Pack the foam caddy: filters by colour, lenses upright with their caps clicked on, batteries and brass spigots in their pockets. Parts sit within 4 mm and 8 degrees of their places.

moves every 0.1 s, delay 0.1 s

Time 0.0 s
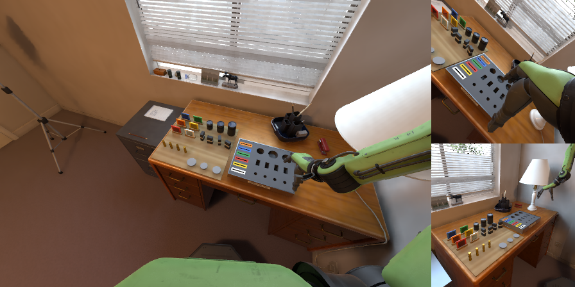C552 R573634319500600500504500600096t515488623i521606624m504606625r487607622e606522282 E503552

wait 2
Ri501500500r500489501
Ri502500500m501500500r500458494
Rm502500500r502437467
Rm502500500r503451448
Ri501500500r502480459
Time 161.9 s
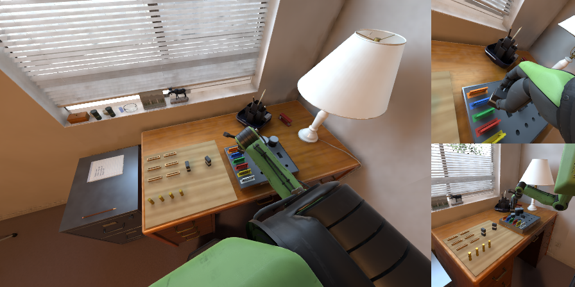C552 R538655367493600507553498585015t515532624i524562625m506562625r490542556e571623283 E472552

R540505505499519498500
R539506505500518498500
R540508505501518498500
R540509504501518498500
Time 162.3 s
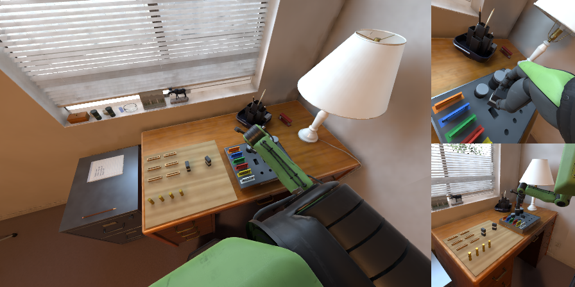C552 R555659370497600508574497567015t515532624i524562625m506562625r490542556e577618286 E472552

R540511504501518498500
R540514504501518499500
R540519504502518499500
R539523503503517500500
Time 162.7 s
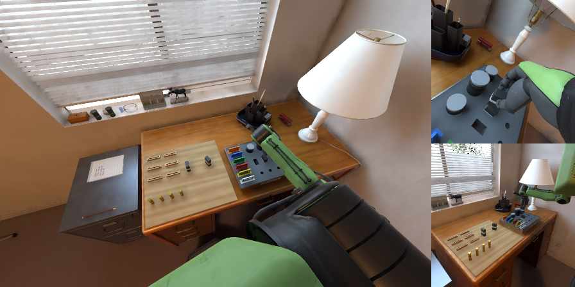C552 R572666372502599510590494544015t515532624i524562625m506562625r490542556e580616288 E472552

R532524502503514501500
R522524501502510502500
R511517500
R504509499501501501500
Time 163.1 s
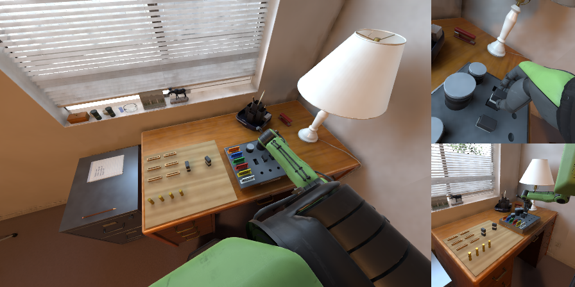C552 R582676373501599512595495530015t515532624i524562625m506562625r490542556e579616289 E472552

R501503499
hold
hold
hold
hold
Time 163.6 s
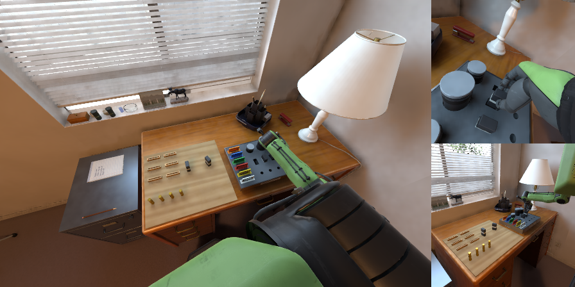C552 R583676373501599513595496530015t515532624i524562625m506562625r490542556e579616288 E472552

R500500500
R501501501
R501503501t500513496i498493498m500493498r499501499
R500504500
R500505500500500501500
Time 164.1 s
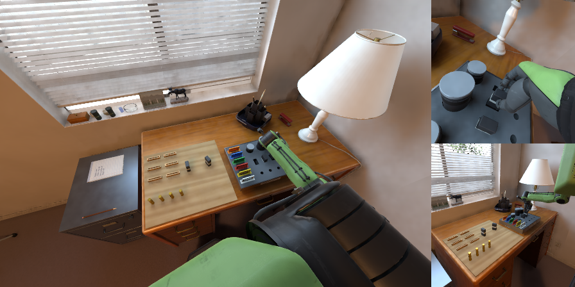C552 R583677373500599513595496530015t514532624i523562625m506562625r490543556e579616289 E472552

R500505500
R500505500
R500505500
R500505500500500501500
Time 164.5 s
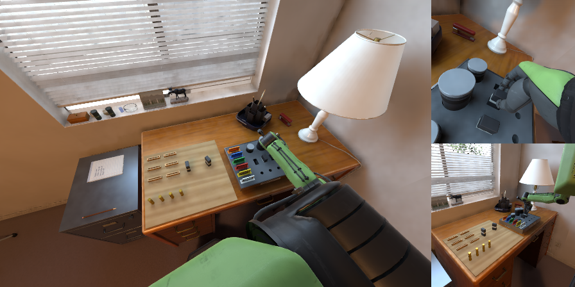C552 R583680373499599513595497530015t514532624i523562625m506562625r489543556e578617289 E472552

R500505500
R500504500
R500504500
R500505500500500501500
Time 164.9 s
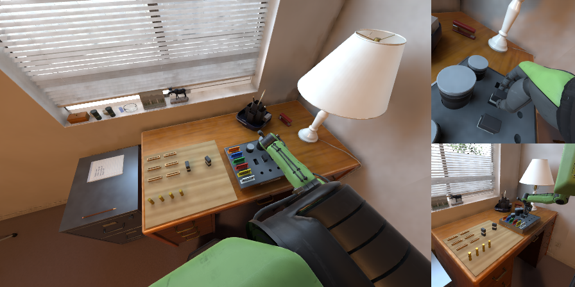C552 R583682373498599513595498530015t514532624i523562625m506562625r489543556e577617289 E472552

R500505500
R500504500
R500504500
R499505500500499501500
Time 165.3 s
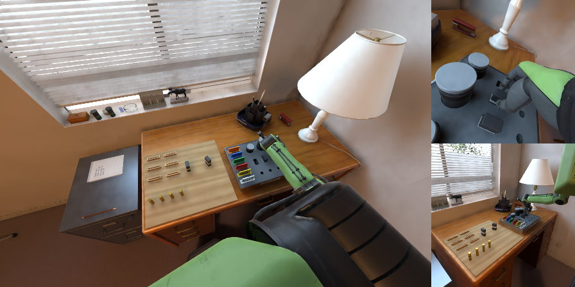C552 R584684373497599513595499530015t514532624i523562625m506562625r489543556e577617289 E472552

R499505499
R500503499
hold
hold
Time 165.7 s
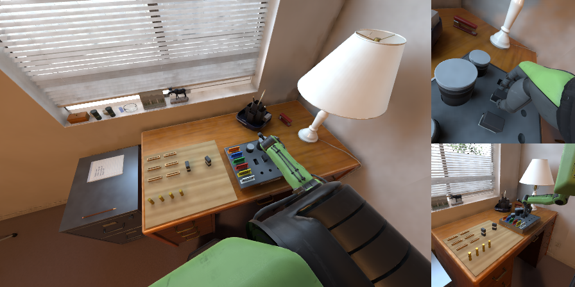C552 R583686373496599513595500531015t514532624i523562625m506562625r489543556e576618289 E472552

Rt501510498i500495499m500495498
R500499500t500503499i500498499m500498499
R500498500t500499500i500501500m500501500
R499497500t500498500i500502500m500502500
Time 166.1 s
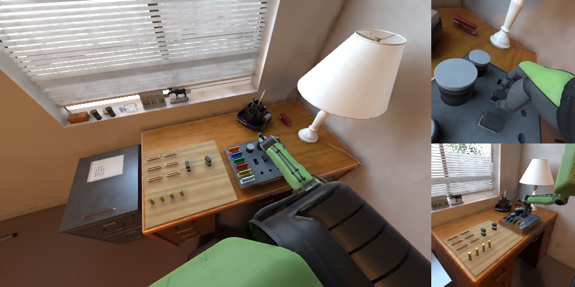C552 R583686373496599513595500531016t514531624i523562625m506562626r489543556e576618289 E472552

R499490500500501499500t500497500i500504500m500503500
R497482500500500498500t500496500i500505500m500504500
R487476499499494497500t500497500i500503500
R475475498498488498500t501497500i500503500m500504500r500498504
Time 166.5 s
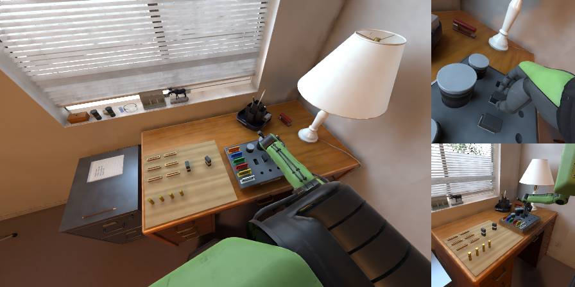C552 R583682373498599513595498530023t514527624i523566625m506566626r489543556e577617289 E472552

R466480498498485499500t501490500i500510500m500511500r501497506
R461488498497483501500t501489500i500511500m500512500r501498507
R459493497497482502500r500499506
R459495497498481502500t500496500r500500504
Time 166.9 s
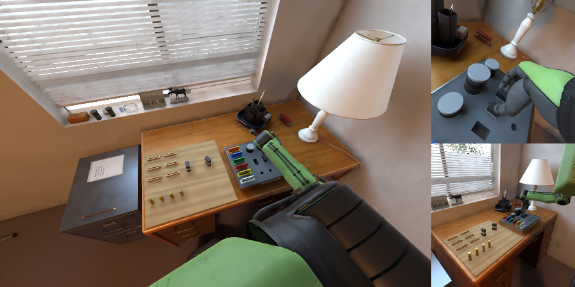C552 R570673372497600509587498550042t515519624i523576625m506576626r490541561e578618286 E472552

R459497497499481502500i500501500
R460498497500481502500r500500501
R459499497500482503500
R458499497500482502500
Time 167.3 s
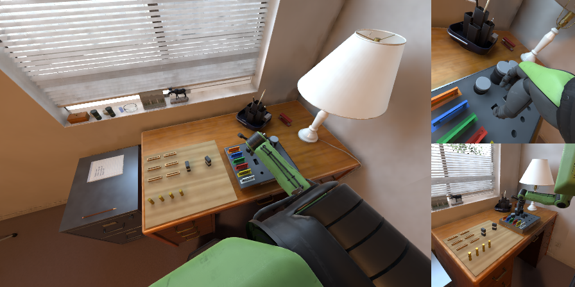C552 R550671370492600506567501575050t515514624i523579625m506580626r490540565e572623283 E472552

R458499497501481502500
R458501496501481502500
R457501496501482502500
R455501496502482502500
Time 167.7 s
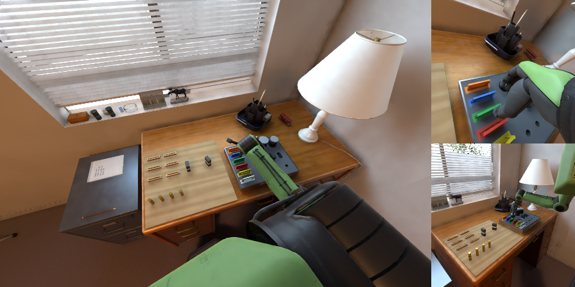C552 R533671369488599503543502590050t515514624i523579625m506580626r490540566e564627280 E472552

R454502496502481502500
R453504495502481501500
R453506495502482501500
R453508495502483501500
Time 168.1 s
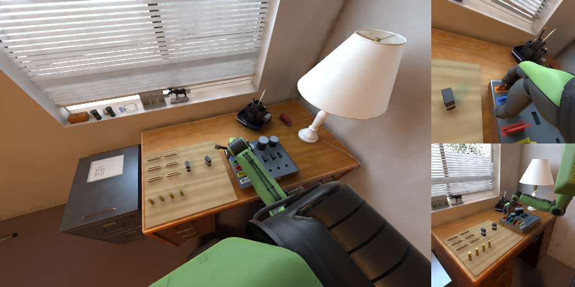C552 R513672367485599502517500599050t515514624i523579625m506580626r490540566e552632277 E472552

R460511496502485500500
R469512497501489500500
R482508498500494500500
hold
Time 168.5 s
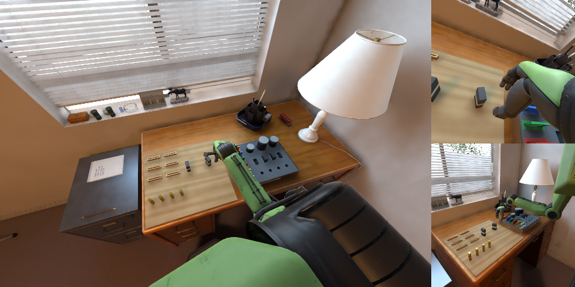C552 R499676366485599501498498600050t515514624i523579625m506580626r490540566e544633276 E472552

hold
hold
B500500505
B500500518
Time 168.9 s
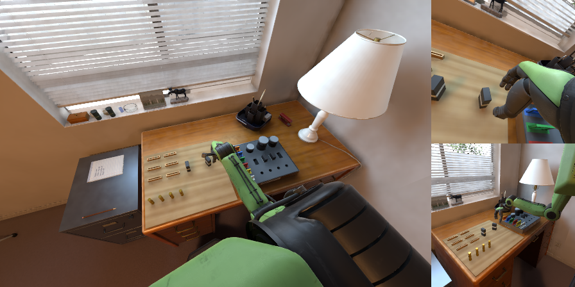C552 R497677365485599501496498600050t515514624i523579625m506580626r490540566e542633276 E472552

R499500500 B500500537
B500500552
R498500500 B500500560
B500500559
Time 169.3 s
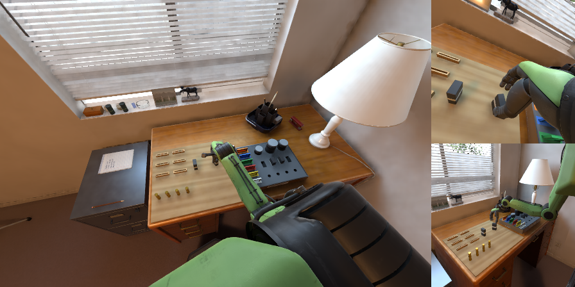C552 R497677365485599501496499600050t515514624i523579625m506580626r490540566e541633277 E472552

B500500551
B500500537
R501500500 B500500518
hold
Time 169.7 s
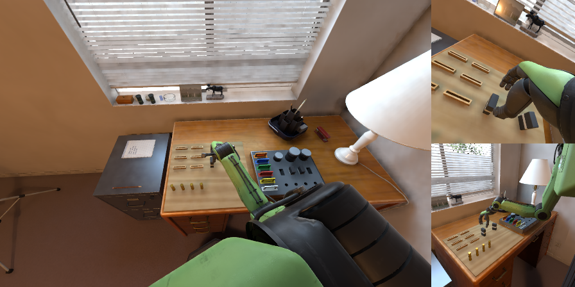C552 R497677365485599501496499600050t515514624i523579625m506580626r490540566e542633276 E472552

R501500500
hold
R500500499
hold
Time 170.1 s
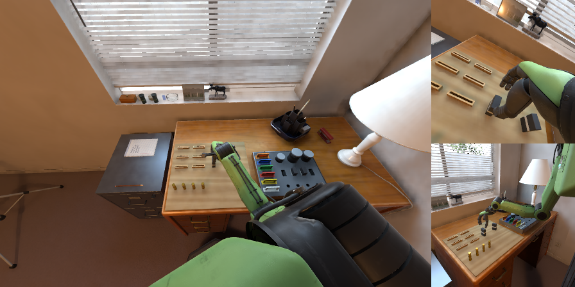C552 R497677365485599501496499600050t515514624i523579625m506580626r490540566e542633276 E472552

hold
R500512499499500500500
R500524499499499500500t500504500i500496500m500495500
R499525499499499500500t500505500i500495500m500494500
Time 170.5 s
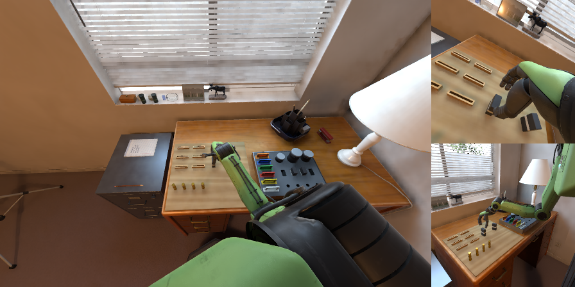C552 R497679365485599500496499600050t515514624i523579625m506580626r490540566e542633276 E472552

R500518500t500505500i500495500m500494500
R500510500t500504500i500495500m500494500
Rt500504500i500495500m500494500
Rt500504500i500495500m500494500
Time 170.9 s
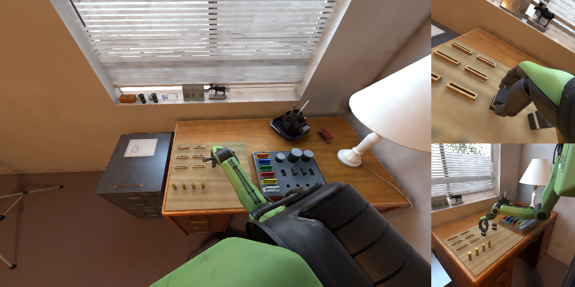C552 R497687365485599499495500600037t515520625i523572625m506572626r490540566e541634276 E472552

Rt500502500i500499500m500498499
Rt501508498i500498499m500497498r500500499
Rt501514497i499496499m500494498r500500497
Rt501515497i499494499m500493498
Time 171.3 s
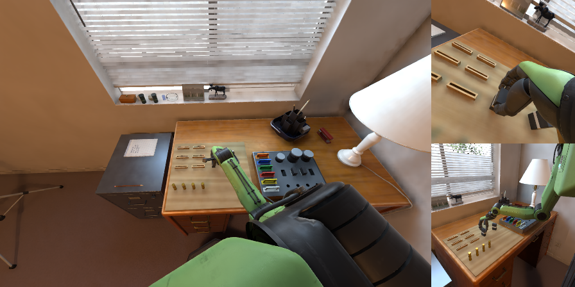C552 R497687365485599499495500600035t515521625i524571625m507571626r490540565e541634276 E472552

Ri499492498m499492497r500500497
R500498501m499491497r500500497
R499493504501500500500
R500486508503501501500t501515497i500493499m500492498r500501497
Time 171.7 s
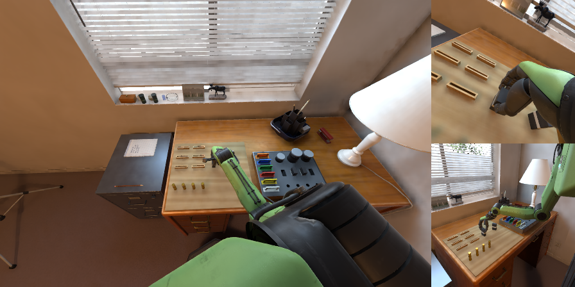C552 R497686365485599499495500600033t515522624i523570625m506570625r490540561e541633276 E472552

R507477517507502502500
R515471525511503502500
R525470528513504502500t500515497r500501498
R533472527513504502500
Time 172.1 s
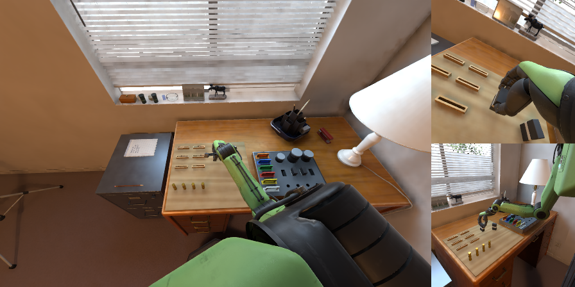C552 R501676374482598512499488599033t515522624i524570625m506570626r490541558e548632279 E472552

R539475523512504501500
R543476520512503500500t501515497r500501499
R545478516511502499500
R547478513510502499500
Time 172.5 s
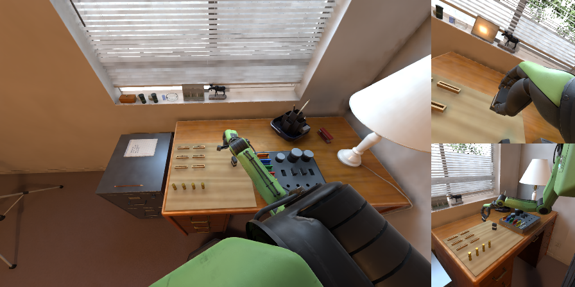C552 R518665384482594530504470595033t515522624i524570625m506570626r490543556e564627281 E472552

R548479511509501499500
R549480508508499498500
R550481505507498497500
R550481504505497497500
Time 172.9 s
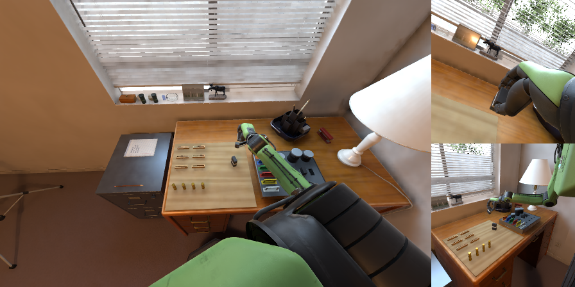C552 R539657389484589542503458591033t515522624i524570625m506570626r490543556e585615282 E472552

R550482501503496496500
R551484498501495496500
R551488494497493496500
R549494489492493497500
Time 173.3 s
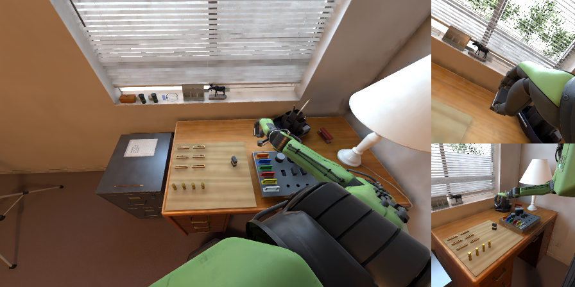C552 R561649389486589543494455589033t515522624i524570625m506570626r490543556e604592284 E472552

R543504481487494498500
R536514474484495499500
R528523469484497500500
R522528465485500501500
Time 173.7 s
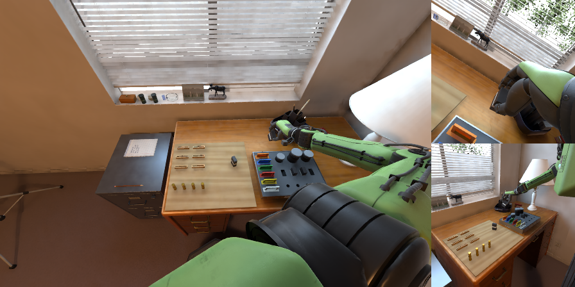C552 R577652381485595527486471595033t515522624i524570625m506570626r490543556e610573289 E472552

R520530462487502501500
R519530461489503500500
R518529461490504500500
R518527461491505500500
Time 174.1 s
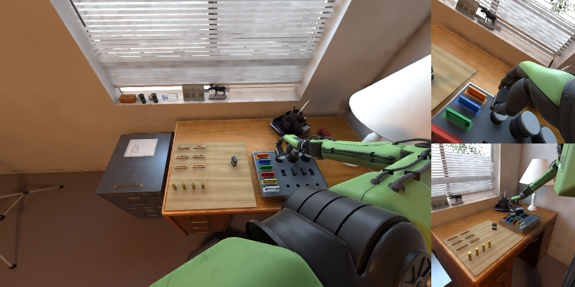C552 R587667363484598507488491599033t515522624i524570625m506570626r490543556e613570286 E472552

R516522466493504499500
R512517473494503499500
R507510483496502499500
R503505492t502515497
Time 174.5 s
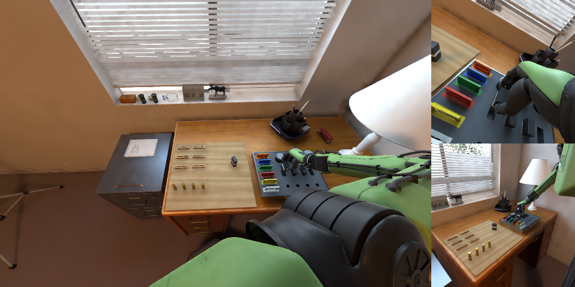C552 R594676349485599498494501600033t515522624i524570625m506570626r490543556e614571282 E472552

R501501498500501500500
hold
R500499499
hold
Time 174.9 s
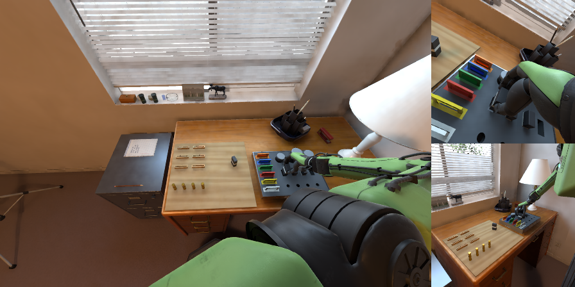C552 R594676348485599497495502600033t515522624i524570625m506570626r490543556e614571281 E472552

hold
hold
R499500500
R499501500
R499503499502500500500
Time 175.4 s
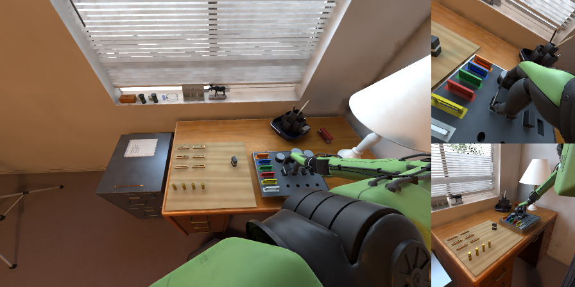C552 R594677348485599498495502600033t515522624i524570625m506570626r490543556e614572281 E472552

R499504499
R500505498502500500500
R500506499502500500500
R500505499503500500500
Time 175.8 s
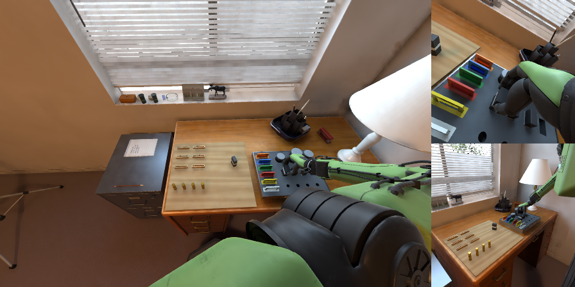C552 R594679347485599501495499600033t515522624i524570625m506570626r490543556e614575278 E472552

R500505499
R499505499502500500500
R499505499502500500500
R500505499502500499500
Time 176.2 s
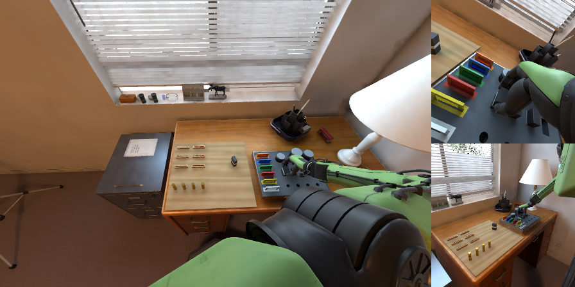C552 R594681347485599504495495600033t515522624i524570625m506570626r490543556e613580274 E472552

R500505499502500499500
R500505500502501500500
R500505500502501500500
R500505500502500499500
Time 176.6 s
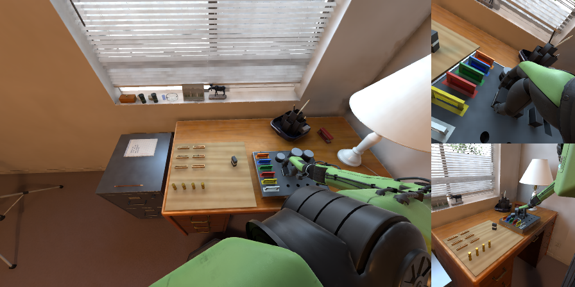C552 R594683347485599507496492600033t515522624i524570625m506570626r490543556e612584271 E472552

R499505500502500499500
R500505501
R500505501502500500500
hold
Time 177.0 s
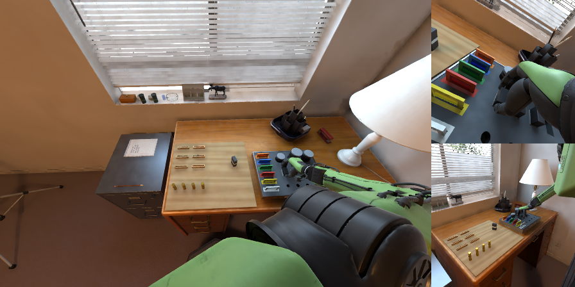C552 R594685347486599509495490599033t515522624i524570625m507570626r490543556e611588270 E472552

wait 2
Rt501507499i499496499m500496499
Rt500501500i500500501m500499500
R500500501t500498500i500502500m500501500
R500498501500500500500t500497500i500503500m500503500
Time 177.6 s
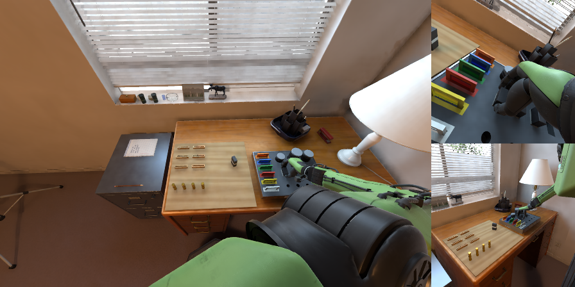C552 R594685347486599509495490599036t515521624i524572626m507571626r490543556e611588270 E472552

R500491501498500500500t500497500i500504500m500504500
R498484502496498499500t500496500i500505500m500506500r500499502
R489479505497494497500t500497500m500504499r500499505
R477477508498491495500r500499505
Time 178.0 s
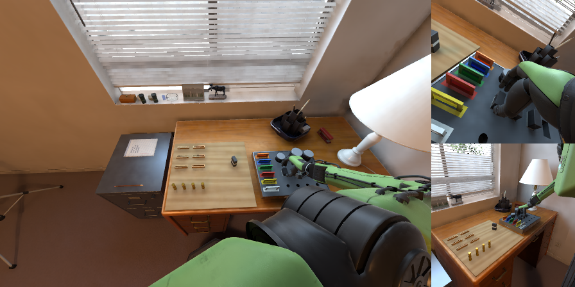C552 R592680349488599505491494599045t515517624i524577626m507577626r490542559e613580275 E472552

R463481510502491492500t500498500i500502499m500502499r500499505
R455488510508492490500t500498500r500499505
R453492510511495490500r500499504
R454494510510497491500i500501500
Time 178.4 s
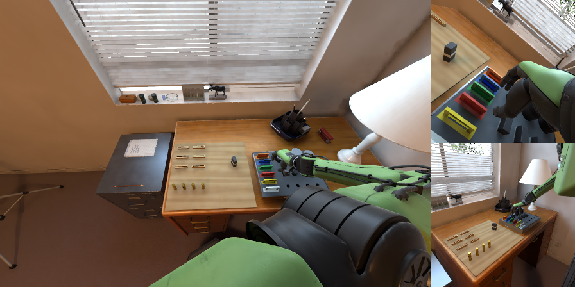C552 R575674353500599513479487597049t515515624i524579625m507579625r490541565e612583275 E472552

R455497510509498492500
R455499511507498492500
R455501512504499492500
R455501513501499492500
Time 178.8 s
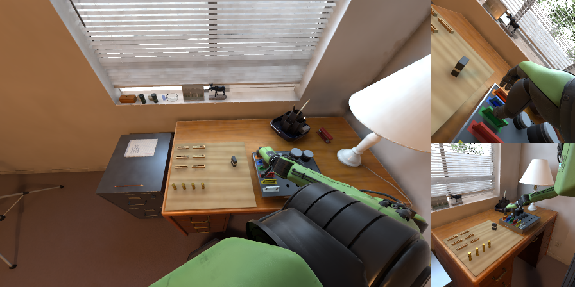C552 R556673358512597523475480595049t515514624i524579625m507579625r490541566e599607268 E472552

R455502513498498491500
R455503513496496491500
R453506513493495492500
R455508513492494493500
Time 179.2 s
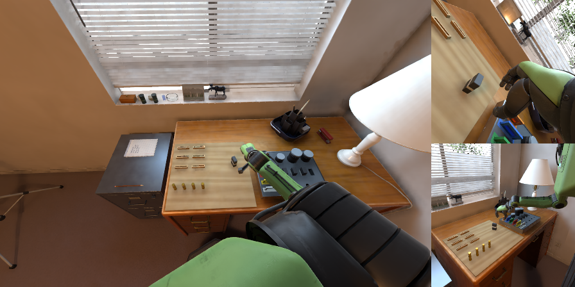C552 R537675363523596518469490594050t515514624i524579625m507579625r490541566e575625270 E472552

R465510510493494495500
R477511506495495497500
R489507502
R496502500499499500500
